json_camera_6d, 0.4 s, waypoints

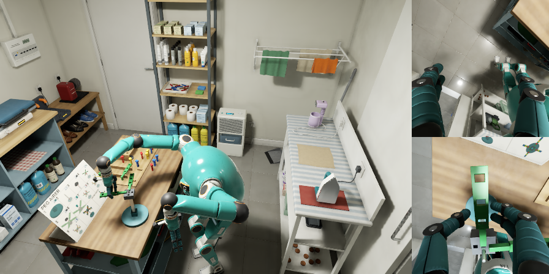R -549 332 1537, 1 83 56, -11 -56 82, 35, tips 0 -27 145, 12 26 147, -12 26 146. L -147 456 1211, 1 81 58, -35 -54 77, 126, tips 0 75 145, 12 -74 147, -12 -74 147. Base. Camera 2201, -2 -81 -58
{"right": {"position": [-0.549, 0.332, 1.537], "rotation": [-0.993, 0.072, -0.090, -0.115, -0.556, 0.823], "gripper": 0.035, "thumb": [0.000, -0.027, 0.145], "index": [0.012, 0.026, 0.147], "middle": [-0.012, 0.026, 0.146]}, "left": {"position": [-0.147, 0.456, 1.211], "rotation": [-0.937, 0.213, -0.276, -0.348, -0.540, 0.767], "gripper": 0.126, "thumb": [0.000, 0.075, 0.145], "index": [0.012, -0.074, 0.147], "middle": [-0.012, -0.074, 0.147]}, "base": [0.000, 0.000, 0.000]}

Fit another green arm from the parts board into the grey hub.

{"right": {"position": [-0.554, 0.286, 1.530], "rotation": [-1.000, 0.013, -0.005, -0.011, -0.565, 0.825], "gripper": 0.036, "thumb": [0.000, -0.027, 0.145], "index": [0.012, 0.025, 0.147], "middle": [-0.012, 0.026, 0.146]}, "left": {"position": [-0.147, 0.456, 1.211], "rotation": [-0.937, 0.213, -0.276, -0.348, -0.540, 0.766], "gripper": 0.126, "thumb": [0.000, 0.075, 0.145], "index": [0.012, -0.074, 0.147], "middle": [-0.012, -0.074, 0.147]}, "base": [0.000, 0.000, 0.000]}
